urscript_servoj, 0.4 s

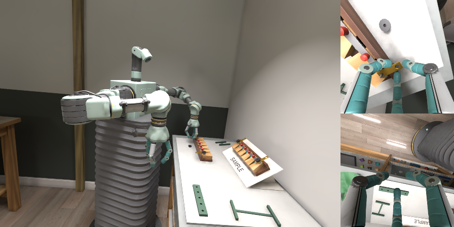R joints 94 79 -86 126 -124 117 94, 352 -383 198, 0 0 -100, -8 100 0, 44, tips 0 -30 147, 26 15 147, -26 15 147. L joints 89 79 -109 125 -128 87 -137, 337 391 64, -1 0 -100, -94 -35 1, 27, tips 0 22 146, 19 -11 146, -19 -11 146. Torso joints 435. Base. Camera 613 -1028 547, -31 93 -21, 94 34 9
servoj([1.6320, 1.3731, -1.5086, 2.2076, -2.1720, 2.0394, 1.6470]) # right
rq_move(176) # right
set_thumb([0.000, -0.030, 0.147]) # right
set_index([0.026, 0.015, 0.147]) # right
set_middle([-0.026, 0.015, 0.147]) # right
servoj([1.5466, 1.3758, -1.9096, 2.1865, -2.2312, 1.5250, -2.3899]) # left
rq_move(206) # left
set_thumb([0.000, 0.022, 0.146]) # left
set_index([0.019, -0.011, 0.146]) # left
set_middle([-0.019, -0.011, 0.146]) # left
set_torso([0.435])
set_base([0.000, 0.000, 0.0000])

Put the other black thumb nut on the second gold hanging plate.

servoj([1.6337, 1.3720, -1.5082, 2.2063, -2.1718, 2.0421, 1.6454]) # right
set_index([0.026, 0.014, 0.147]) # right
set_middle([-0.026, 0.014, 0.147]) # right
servoj([1.5931, 1.3345, -1.8799, 2.2425, -2.2188, 1.6008, -1.7843]) # left
rq_move(192) # left
set_thumb([0.000, 0.025, 0.147]) # left
set_index([0.022, -0.013, 0.147]) # left
set_middle([-0.022, -0.013, 0.147]) # left
set_base([0.000, 0.000, -0.0003])
